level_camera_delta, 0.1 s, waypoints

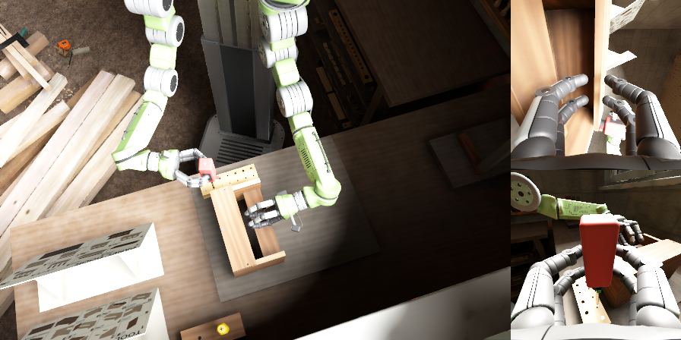R -182 1176 486, 98 15 -12, -12 -1 -99, 35, tips 19 -22 145, 18 28 147, -18 28 147, -18 -22 144. L -36 1234 339, -93 24 -30, -23 -97 -7, 23, tips 19 19 147, 18 -20 146, -18 -19 146, -18 19 147. Base. Camera 2208, -2 92 38, 100 2 0

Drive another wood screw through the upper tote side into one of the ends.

R500493500501500500485t499536481i501445465m501446466r501548468 L500501499500501501499t500500500i500500500m500500500r500500500 B499500500
